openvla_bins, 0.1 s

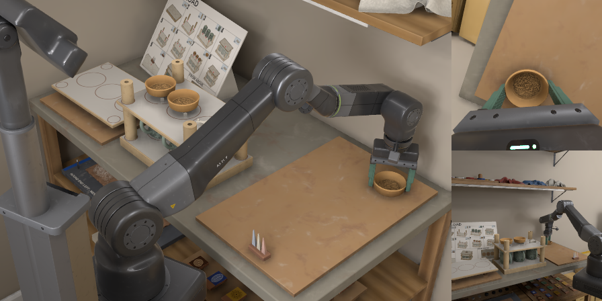R 426 85 1792, 0 81 59, -98 -13 18, 84. Base. Camera 1142, 1 -81 -58

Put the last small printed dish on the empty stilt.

128 128 128 128 128 128 172 128 128 128
